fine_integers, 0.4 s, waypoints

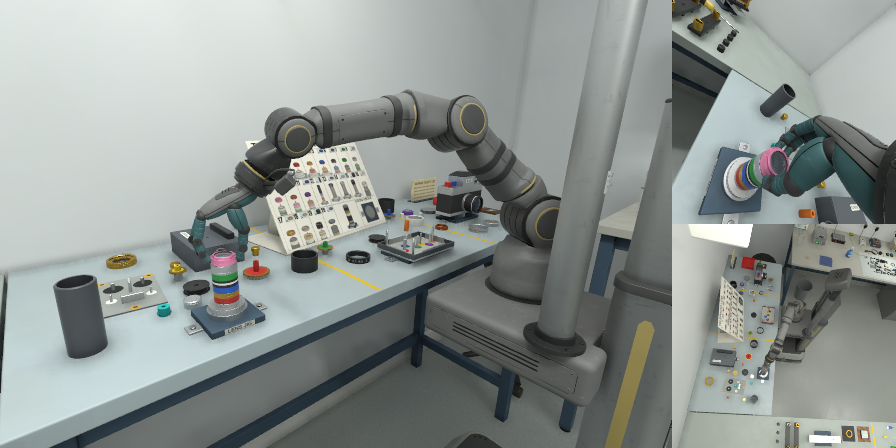R 291 568 112, 3 1 -100, 50 87 2, 33, tips 12 13 104, 20 59 105, 5 59 105. Base. Camera -228 772 314, 74 -62 -27, -64 -77 2
29067,56789,11191,7993,30146,284,3308,1211,1314,10428,2032,5860,10515,498,5903,10526,0,0,0

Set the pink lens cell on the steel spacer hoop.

29072,56823,10939,7994,30147,280,3381,1202,1183,10424,2028,5962,10514,498,6003,10525,-1,7,0
